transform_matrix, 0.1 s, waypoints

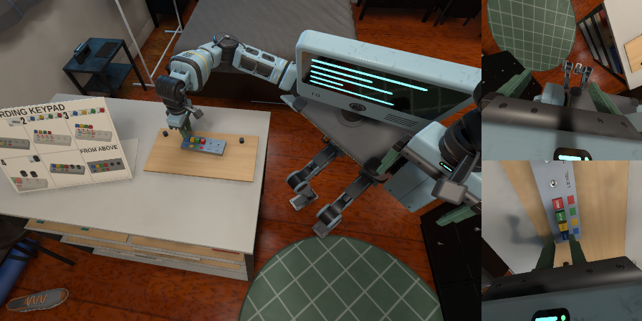R 561 -378 73, 0 0 -100, 74 67 0, 27. L 355 248 373, 0 0 -100, 0 -100 0, 110. Base. Camera 693 236 766, -27 -47 -84, -83 56 -4
right matrix: -0.669 0.743 -0.003 0.561 0.743 0.669 0.000 -0.378 0.002 -0.002 -1.000 0.073; gripper: 0.027
left matrix: 1.000 0.000 0.000 0.355 0.000 -1.000 -0.001 0.248 0.000 0.001 -1.000 0.373; gripper: 0.110
base: 0.000 0.000 0.000

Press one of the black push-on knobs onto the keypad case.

right matrix: -0.670 0.743 0.002 0.598 0.743 0.670 -0.001 -0.430 -0.002 0.001 -1.000 0.072
left matrix: 1.000 0.000 0.000 0.355 0.000 -1.000 0.000 0.249 0.000 0.000 -1.000 0.373
